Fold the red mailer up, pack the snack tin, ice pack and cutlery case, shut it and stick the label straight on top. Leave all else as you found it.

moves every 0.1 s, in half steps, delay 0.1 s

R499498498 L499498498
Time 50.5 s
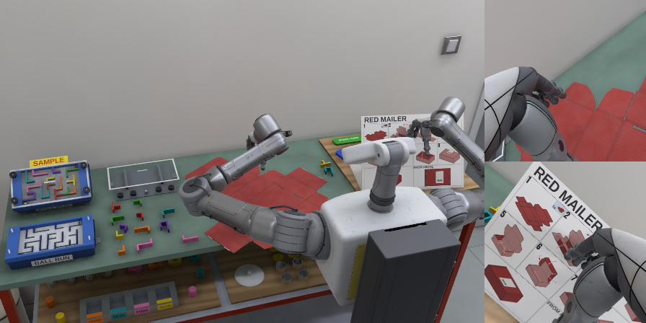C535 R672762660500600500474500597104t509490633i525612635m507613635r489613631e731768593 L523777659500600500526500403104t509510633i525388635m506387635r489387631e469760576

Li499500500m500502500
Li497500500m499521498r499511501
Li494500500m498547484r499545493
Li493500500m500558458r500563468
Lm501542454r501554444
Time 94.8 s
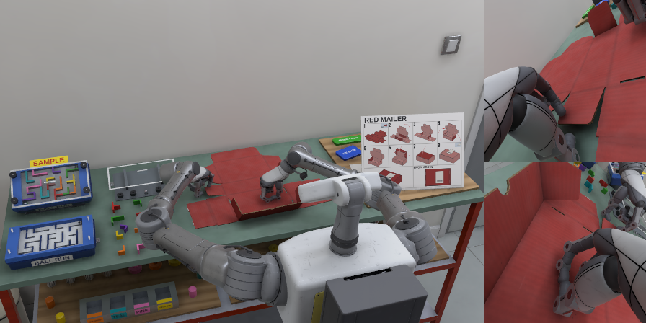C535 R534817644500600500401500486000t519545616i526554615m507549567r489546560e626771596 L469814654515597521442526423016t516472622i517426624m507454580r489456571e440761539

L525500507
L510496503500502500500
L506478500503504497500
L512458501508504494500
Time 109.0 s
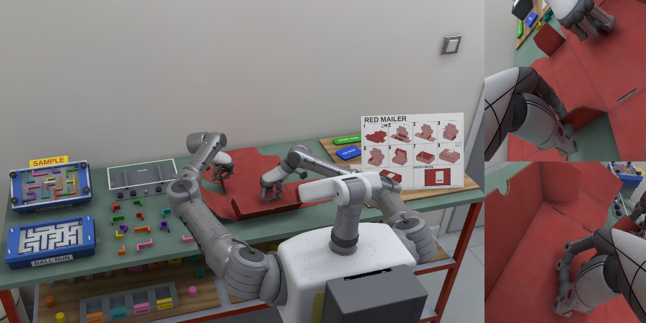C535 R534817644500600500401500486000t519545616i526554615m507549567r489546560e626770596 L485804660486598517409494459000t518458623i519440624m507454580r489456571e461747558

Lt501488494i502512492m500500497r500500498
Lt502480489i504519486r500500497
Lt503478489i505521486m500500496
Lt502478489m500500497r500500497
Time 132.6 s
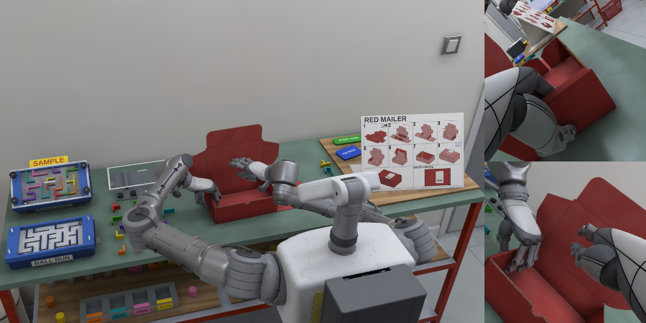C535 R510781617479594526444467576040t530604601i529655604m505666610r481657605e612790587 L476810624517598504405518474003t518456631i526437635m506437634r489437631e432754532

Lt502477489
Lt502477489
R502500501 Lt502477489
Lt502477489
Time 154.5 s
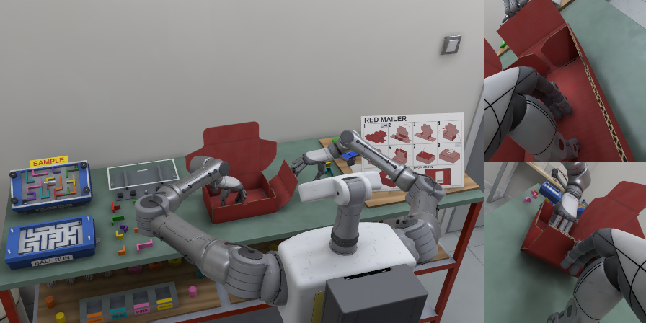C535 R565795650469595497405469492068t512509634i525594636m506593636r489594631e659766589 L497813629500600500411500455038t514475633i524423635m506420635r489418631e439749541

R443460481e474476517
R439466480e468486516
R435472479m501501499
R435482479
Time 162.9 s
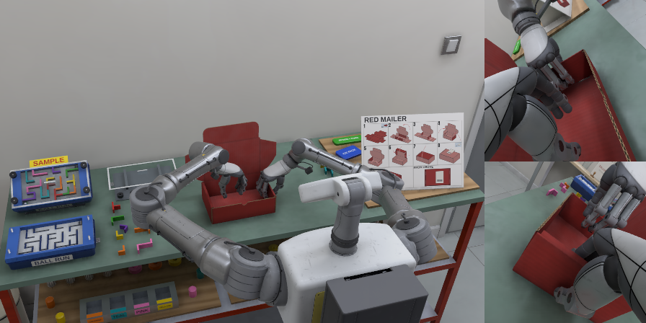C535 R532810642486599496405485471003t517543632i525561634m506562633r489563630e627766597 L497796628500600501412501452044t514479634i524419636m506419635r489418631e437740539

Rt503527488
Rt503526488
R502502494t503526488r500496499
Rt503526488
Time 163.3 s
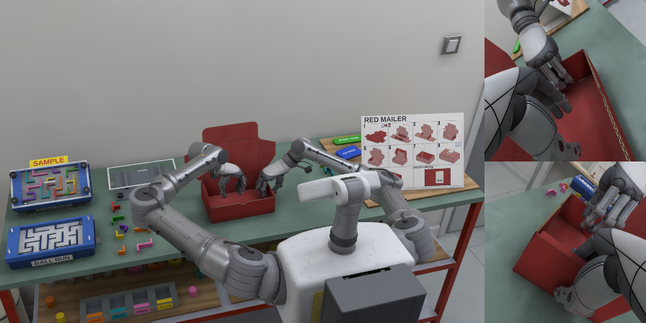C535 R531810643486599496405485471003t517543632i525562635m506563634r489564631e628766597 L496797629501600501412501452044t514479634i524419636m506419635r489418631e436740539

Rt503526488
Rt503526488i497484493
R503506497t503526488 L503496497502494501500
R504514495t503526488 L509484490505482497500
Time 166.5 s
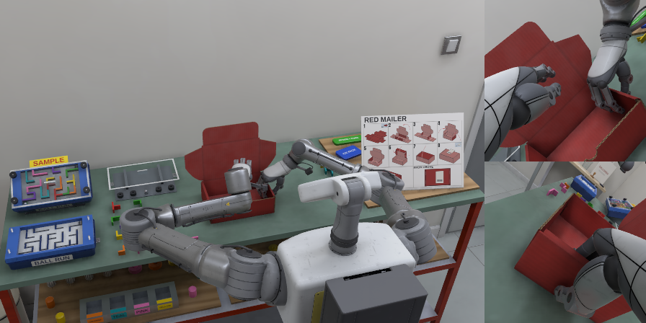C535 R532810642485599497405485471003t518544631i525563635m506564634r489564631e628767597 L508781617501594533495533406037t530397603i529350610m505338613r481348610e430753529

Rt502524489 Lt497518501i490553528m499562523r501536520
Rt502524489 Lt495537493i491582524m500604497r505588510
Rt502524489 Lt494547485i497577508m502594460r507601466
Rt502524489 Lt496534483i500551498m503551446r506569444
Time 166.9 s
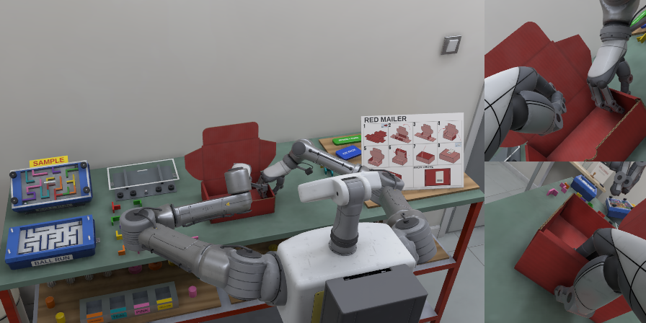C535 R532810642485599497405485471003t518544631i525563635m506564634r489564631e628767597 L508781617501594533495533406000t525425606i517409639m503424627r484413628e430753529

Rt502524489 Lt499514484i502526496r503522454
Rt502524489 Lt500504492i500508498m500501489
Rt502524489 Lt500502498i500503499m500501497r500500495
Rt502524489i498484493 L515504504t500501498i500502499
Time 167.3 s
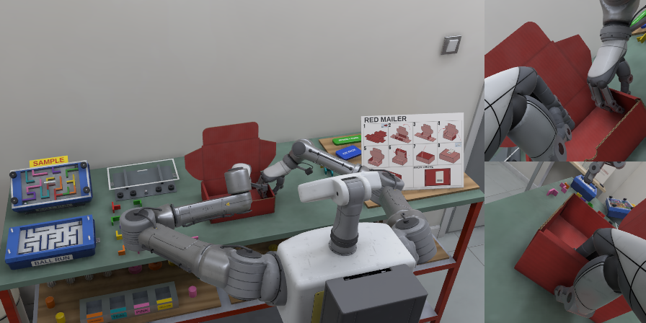C535 R532810642485599497405485471003t518544631i525563635m506564634r489564631e628767597 L508781617501594533495533406000t522451590i519446635m506452581r489457572e430753529

Rt502523490i498484494 L553514519500502500500t500501498e537514544
Rt502523490 L586522533t500501497e562524568
Rt502523490i498485494 L600526537t500501498e574528574
Rt502523490m500493498 L591530532500502500500e573528563
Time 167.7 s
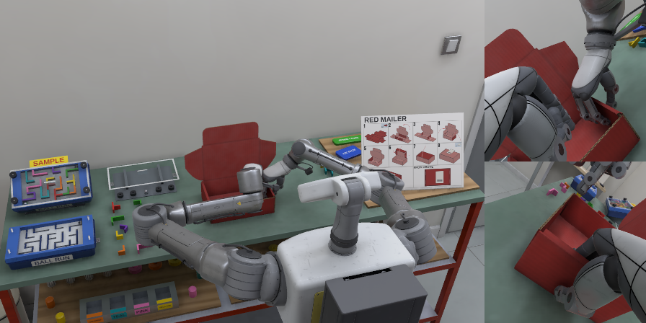C535 R532810642485599497405485471003t518544631i525563635m506564634r489564631e628767597 L520784622502595532494532406000t523452587i519448634m506453580r489457571e437756538

Rt502522490 L568540524
Rt502522490 L542542514
Rt502522490 L517534505
Rt502522490 L502522501
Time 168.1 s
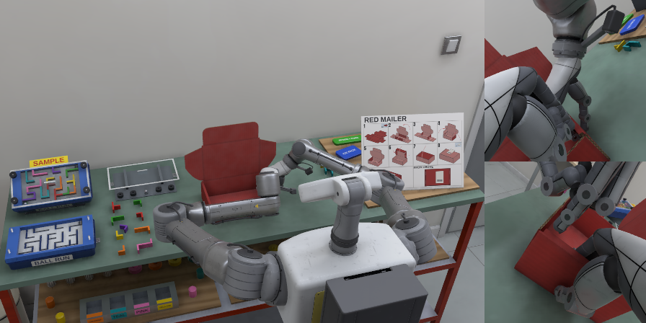C535 R532810642485599497405485471003t518544631i525563635m506564634r489564631e628767597 L533793627502595532493532406000t523452587i519448634m506453580r489457571e450762548

R503526490496502499500t502522490 L499518498i499497501
R501524490496502501500t502522490 L498526499
R499522489498502501500t502522490 L500534500
R497522489498502501500t502522490 L500538500
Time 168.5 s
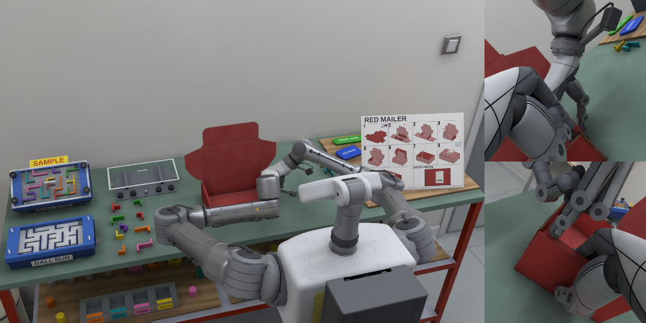C535 R532810642484599497405484473003t518544631i525563635m506564635r489564632e628767597 L534794626502594534493534406000t523452587i518448634m506453580r489457571e451765547

Rt502522490 L498538501i500498501
Rt502523490
Rt502523490 Li500501500
R496518491t502523490 Li500502499
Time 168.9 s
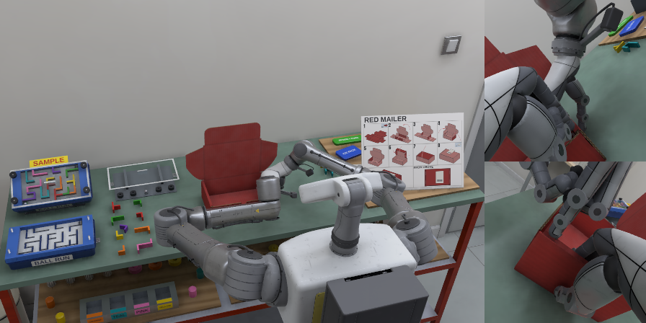C535 R532811642483599497405483474003t518544631i525563635m506564635r488564632e629768597 L534794626502594535493535407000t523452587i518448635m506453580r489457571e451766547

Rt502522490
Rt502522490
R499502502500500500500t502522490
Rt502523490 Li500500499
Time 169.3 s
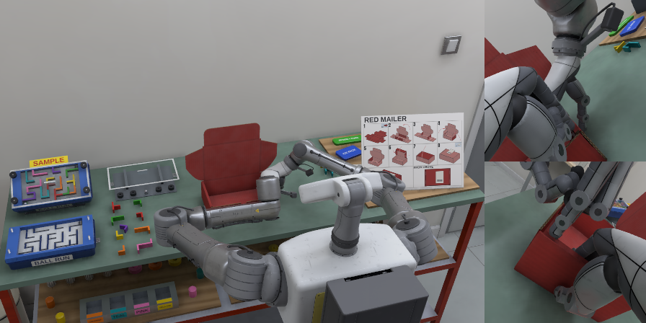C535 R532811642483599497405483473003t518544631i525563635m506564635r488564632e629768597 L534794627502594535493535407000t523452587i519448634m506453580r489457571e451766547

Rt502522490r500494498 Li500499500
Rt502522490 Li500498501
R499502502t502522490 Li501503499
Rt502522490 Li501504499
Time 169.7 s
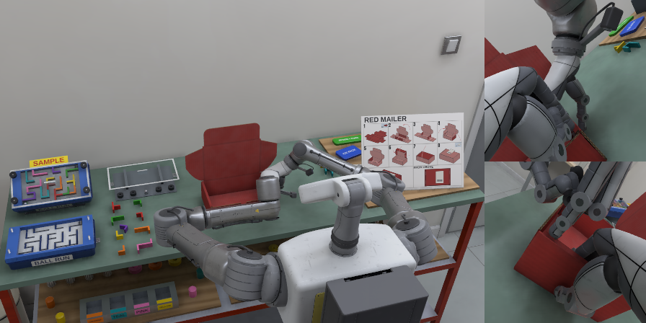C535 R532810642484599497405483473003t518544631i525563635m507564635r488564632e628768597 L534794626503594535493535407000t523452587i518447635m506453580r489457571e451766547

Rt502522490
Rt502522490 Li500502499
Rt501518493i498488495m500494497r500495498 Li501504498
Rt500507498i499495499m500498499r500498499
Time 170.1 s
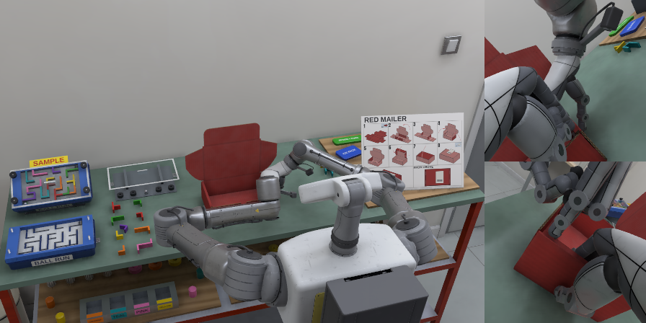C535 R532810642484599497405483473003t518544631i525563635m507564635r488564632e628768597 L534794627503594535493535407000t523452587i519448634m506453580r489457571e451766547

Rt500499500i500501500m500501500r500501500 Li500503499
Li501508497
Rt500499500m500501500r500501500 Li501504499
Ri500501500r500501500 Li501506497
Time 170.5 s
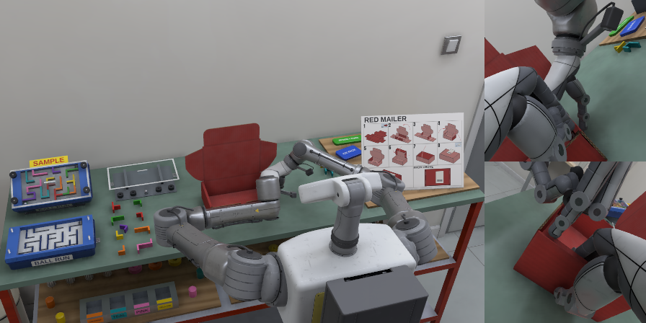C535 R532811642483599497405483473007t517542632i525565635m507566635r488566632e628768597 L534794627503594535493535407000t523452587i519448634m506453580r489457571e451766547

Rt500498500i500502500m500503500r500503500 Li501508497
Rt499492501i500507500m500506500r500507500 Li502509496
Rt497484501i500510500m500509500r500509499 Li501508497
Rt497483502i500512500m500511500r500510499 Li502511495
Rt498487501i499509500m500510500r500510499
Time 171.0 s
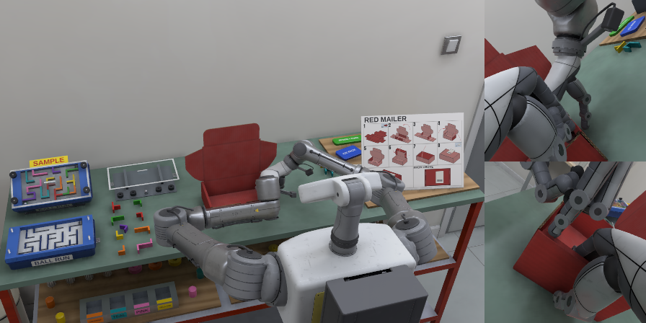C535 R532811642483599497405483473021t516534633i526571635m507571635r488572632e628768597 L533794627503594535493535407000t523452587i519449634m506453580r489457571e451766547

Rt499493501 Li502511495
Rr500503500
Ri500501500
Rt500499500
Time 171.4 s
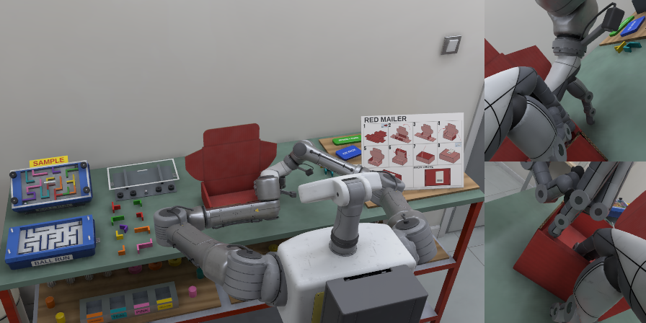C535 R532811642483599497405483473044t514521634i525580635m507581635r488582631e629768597 L533794627503594535493535407000t523452587i519450634m506453580r489457571e451766547

hold
R501498498
R500482494499498496500
R496464491500498494500 L501532498
R496446493500500492500 L501514498i502511495
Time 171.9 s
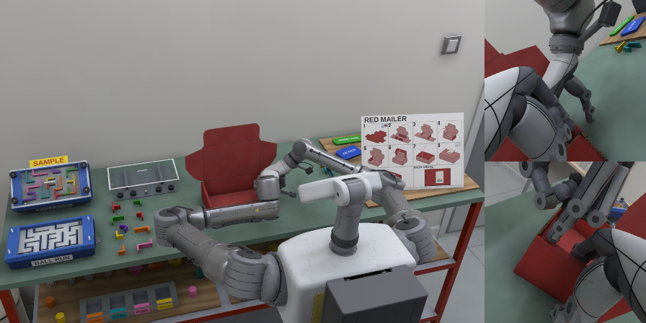C535 R532808641485599496405485473044t514520634i525581635m507581635r488582631e629767597 L533794627503594535493535407000t522452587i519450634m506453580r489457571e451766547

R497436495501500490500 L501490498
R499430498503500490500 L499464496
R500430494504500493500 L492442491500502500500i500500501
R505428476 L471446477500510500500i498491504e462458481
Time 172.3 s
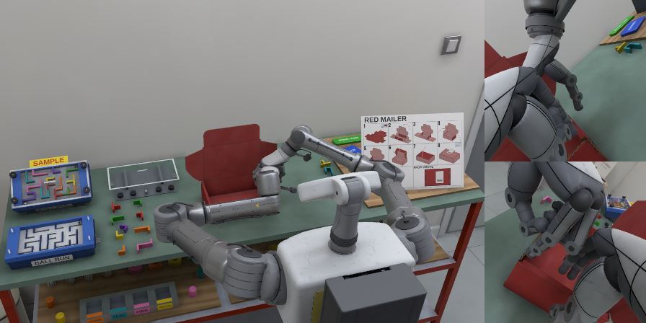C535 R531795641492600497404492473044t514520634i525581635m507581635r488582631e627758599 L533789627502594533493533406000t522453587i521459629m506453580r489457571e451763548

R509434463501500498500 L444460465500516500500i498491504e433462451
R508458473 L424474459500520500500i499493503e419472429
R503486488 L410484459500520500500e413470412
L405486462499514498500m501499501
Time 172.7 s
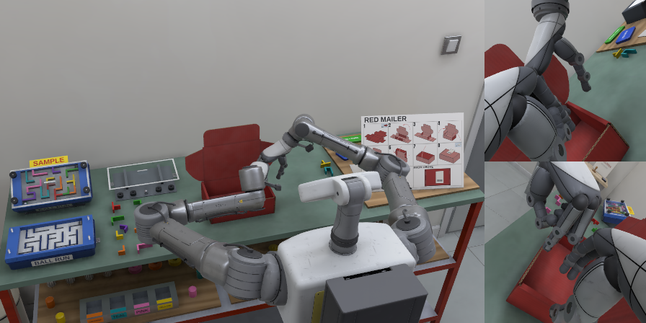C535 R533783636494600498404494473045t514520634i524582635m507581635r488582631e630752600 L521781620506594533481534408000t522453587i519449634m506454580r489457571e438755539

L405484460
L405482460498504499500
L406484456498506501500
L410484451498512501500
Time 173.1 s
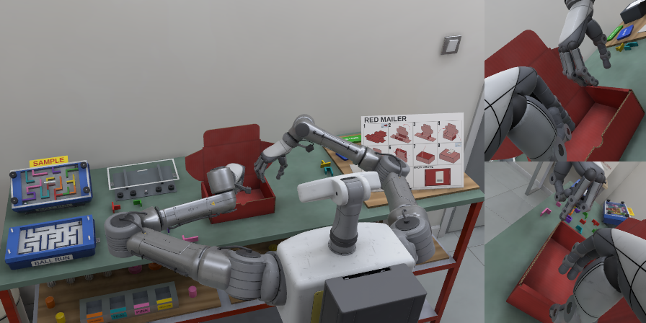C535 R532783636494600498404493473045t514520634i525581635m507581635r488582631e631752600 L500778611508594532475533409000t522453587i519448635m507453580r489457571e422748518

L414486446498520501500
L427488443495530503500
L440492443493534502500
L451494446493536502500
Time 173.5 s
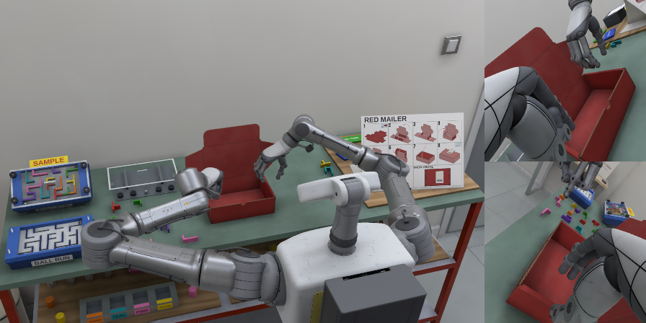C535 R532783636494600498404493473045t514520634i525581635m507581635r488582631e631752600 L482776599512595528459530414000t522453587i519448634m507453580r489457571e414735494

L456494450495536503500
L458494450495536503500
L462494452495534503500
R503498497 L480494467496524501500
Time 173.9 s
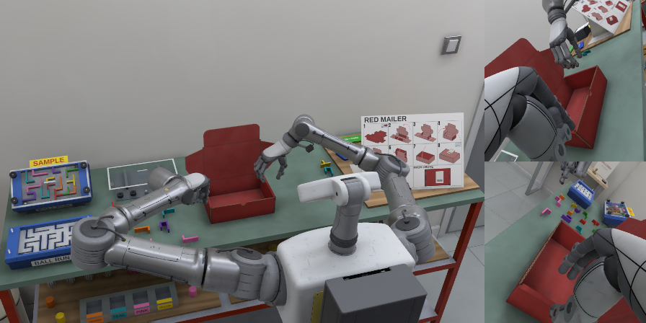C535 R532783636494600498404493473045t514520634i525581635m507581635r488582631e631752600 L472774588517596522438527427000t522453587i519448634m507453580r489457571e413721480

hold
L505500497
hold
hold
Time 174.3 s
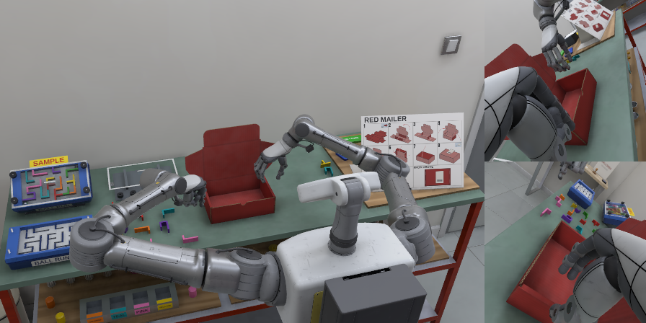C535 R532783636494600498404493473045t514520634i525581635m507581635r488582631e631752600 L470774585518596519432526431000t522453587i519448634m507453580r489457571e413719478

hold
hold
R505498497 L504498499
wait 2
L503498497
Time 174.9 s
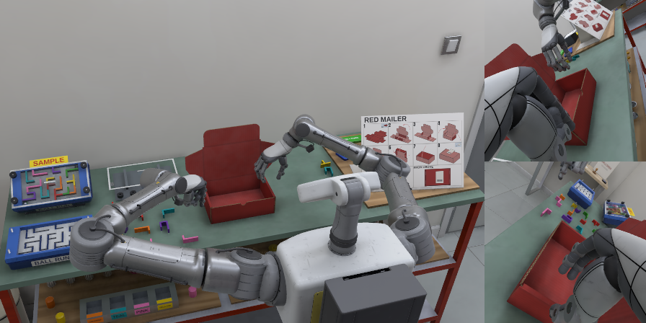C535 R533783636494600498404493473045t514520634i525581635m507581635r488582631e631752600 L471774585518597518432526431000t522453587i519448634m507453580r489457571e414719478

hold
R502496499 L502496499e500494506
R502490499e496486501 L502490499e501488504
R503482497e496480501 L502482499e500484506
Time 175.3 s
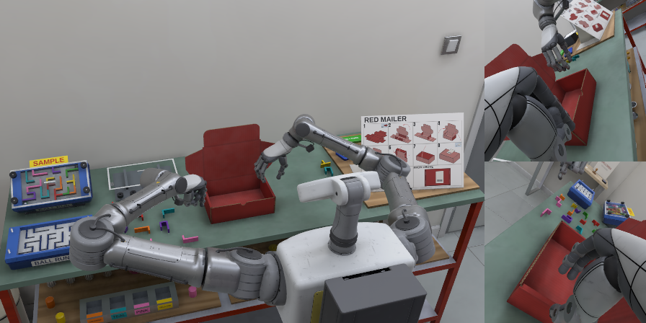C535 R533783636494600498404493473045t514520634i525581635m507581635r488582631e631752600 L471774585518597518432526431000t522453587i519448634m507453580r489457571e414718478

R503474497e496474501 L503474497e500478506
R503466497e494468500 L503466497e500470506
R502456499e494462500 L502456499e500464506
R502448499e491458502 L502448499e500462506
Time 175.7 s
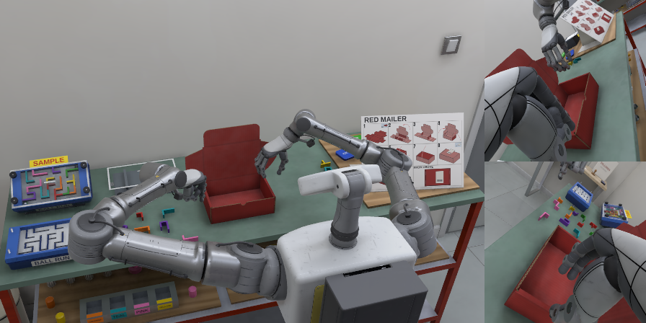C535 R533777636494600498404493473045t514520634i525581635m507581635r488582631e631746600 L471767585518597518432526431000t522453587i519448634m507453580r489457571e414713478

R502452499e493458502 L502452499e500464506
R503462497e494464500 L502460499e500468506
R502466499e494468500 L502466499e498470508
R502460499e494462500 L504460499e500464508
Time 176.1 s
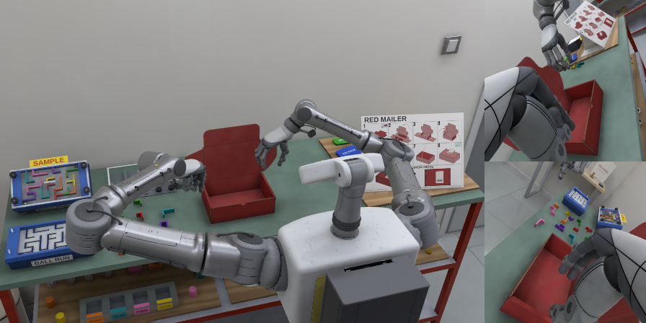C535 R533767636494600498404493473045t514520634i525581635m507581635r488582631e631737600 L470758585518597518432526431000t522453587i519448634m507453580r489457571e414704478

R502458499e494462500 L504460499e500462506
R503462497e494466500 L503462497e500466506
R503464497e494466500 L502462499e498468506
R502460499e494460500 L502458499e500464508
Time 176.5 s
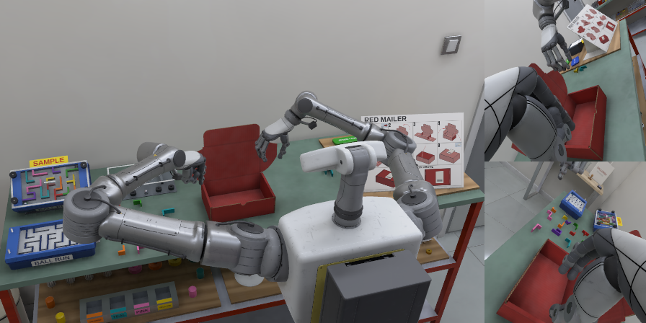C535 R533759636494600498404493473045t514520634i525581635m507581635r488582631e631729600 L471750585518597518432526431000t522453587i519448634m507453580r489457571e414696478

R502458499e494460500 L502458499e500462506
R503460497e494464500 L502460499e500466506
R503464497e494468500 L502464499e500468508
R502462499e494464500 L502460499e500466506
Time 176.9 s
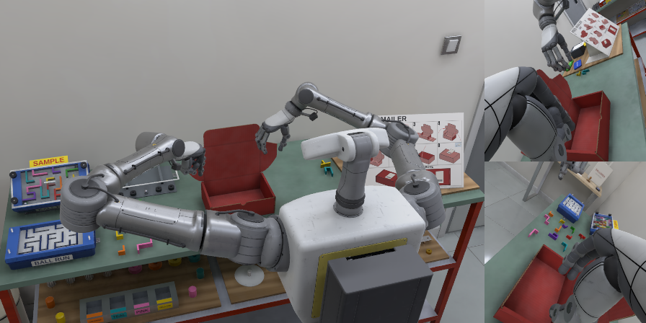C535 R533750635494600498404493473045t514520634i525581635m507581635r488582631e631720600 L470741585518597518432526431000t522453587i519448634m507453580r489457571e414687478

R502464499e494464500 L502462499e500468506
R502466499e494468500 L503468497e498472508
R503460497e494464500 L505460497e498466508
R503454497e494458500 L504454499e500458508
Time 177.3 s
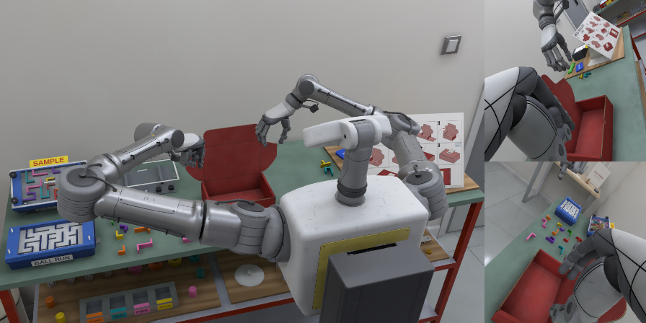C535 R532743636494600498404493473045t514520634i525581635m507581635r488582631e631712600 L470733585518597518432526431000t522453587i519448634m507453580r489457571e414680478

R505456497e494458500 L503456497e500460508
R504456499e494458500 L503456497e500460506
R502458499e494460500 L502458499e500462508
R502458499e494460500 L502458499e500464508
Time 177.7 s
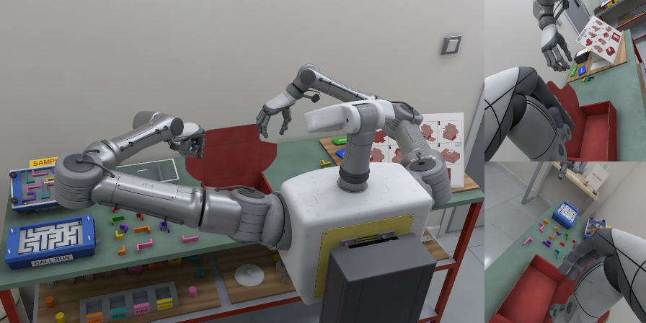C535 R533733636494600498404493473045t514520634i525581635m507581635r488582631e631703600 L471724585518597518432526431000t522453587i519448634m507453580r489457571e414670478

R503456497e494460500 L502456499e500464508
R503458497e494460500 L504456499e500462508
R503458497e494460500 L505458497e500462508
R502462499e494462500 L505462497e500464508
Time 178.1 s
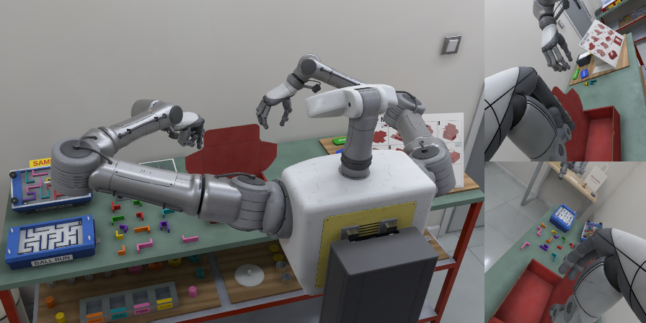C535 R533724636494600498404493473045t514520634i525581635m507581635r488582631e631694600 L470715585518597518432526431000t522453587i519448634m507453580r489457571e414661478

R502468499e494466500 L502468499e500468508
R503478497e494476500 L502476499e500476508
R503486497e494488500 L502486499e500488508
hold
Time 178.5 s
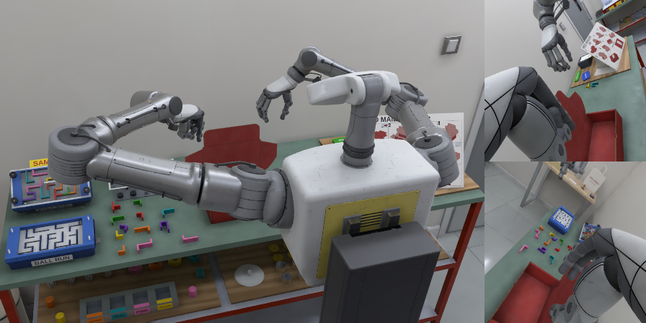C535 R533718635494600498404493473045t514520634i525581635m507581635r488582631e631686600 L470709585518597518432526431000t522453587i519448634m507453580r489457571e414653478

hold
hold
B499497503
B499491507
B498484512
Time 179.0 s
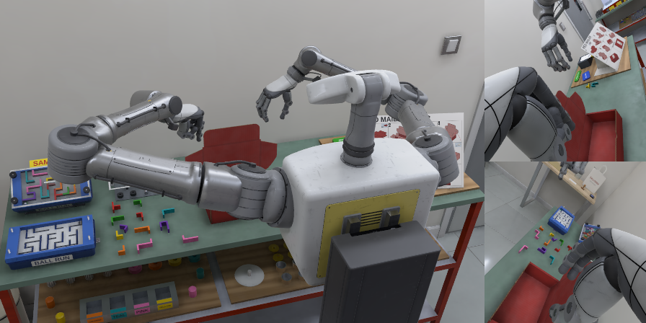C535 R532718635494600498404493472045t514520634i525581635m507581635r488582631e632686600 L470709585518597518432526431000t522453587i519448634m507453580r489457571e414653477

B497477518
B496470523
B496464528
B496458532
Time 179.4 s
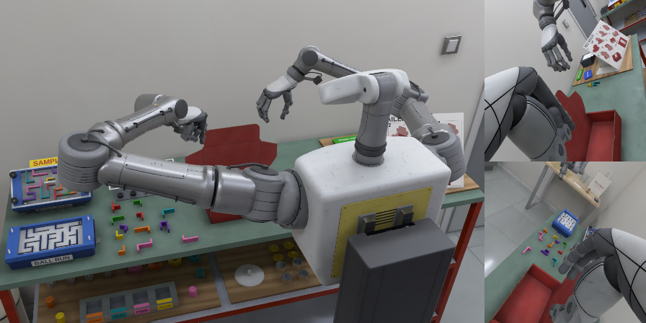C535 R533718635494600498406493467045t514520634i525581635m507581635r488582631e635686605 L474709581517597519436526428000t522453587i519448634m507453580r489457571e424653471

R503498499 B495452537
B495448541
B495443544
B494439547
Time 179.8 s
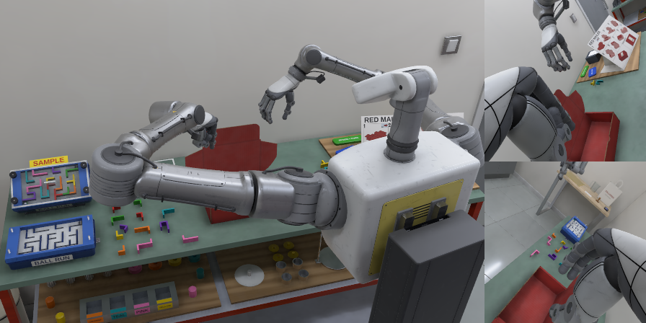C535 R535718633494600497410493457045t514520634i525581635m507581635r488582631e639686615 L482709573515597521445526421000t522453587i519448634m507453580r489457571e444653459

B494436550
B494434552
B494431553
B494429555
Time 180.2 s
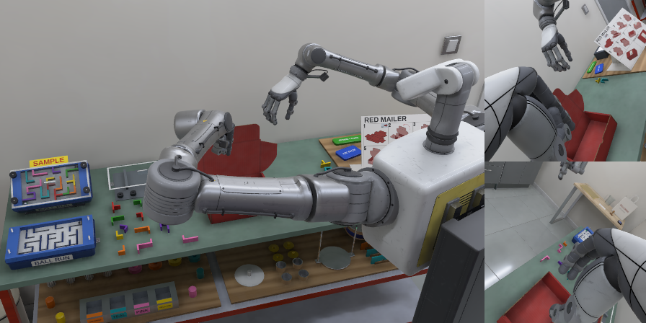C535 R538718632494600496417493444045t514520634i525581635m507581635r488582631e643686629 L495709565512597523457526413000t522453587i519448634m507453580r489457571e475653446

L504498501 B494429556
B494429555
B494430554
B494431553
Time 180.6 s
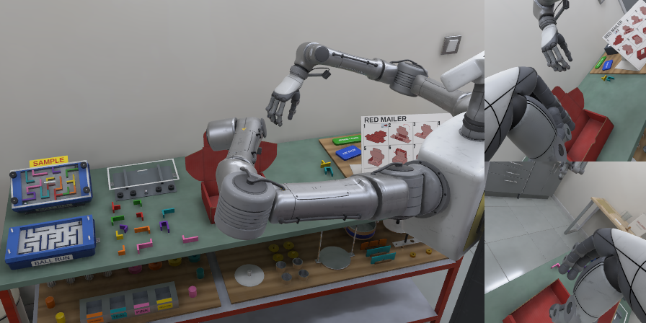C535 R541718631495600495428493431045t514520634i525581635m507581635r488582631e645686646 L510709558507597525472526407000t522453587i519448634m507453580r489457571e510653437

B494433552
B494436550
B494440547
B494444544
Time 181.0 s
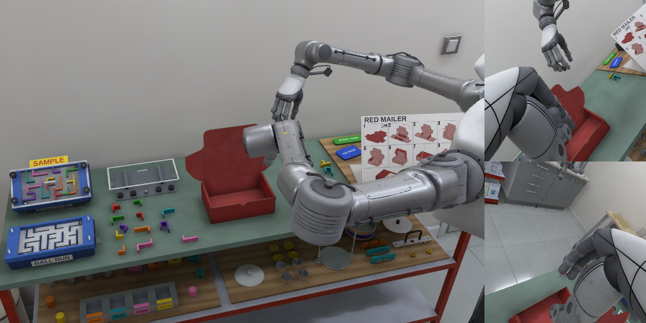C535 R545718631496600495440493420045t514520634i525581635m507581635r488582631e645686662 L526709553503597526488526404000t522453587i519448634m507453580r489457571e545653434

B495448540
B495453536
B496459532
B496465528
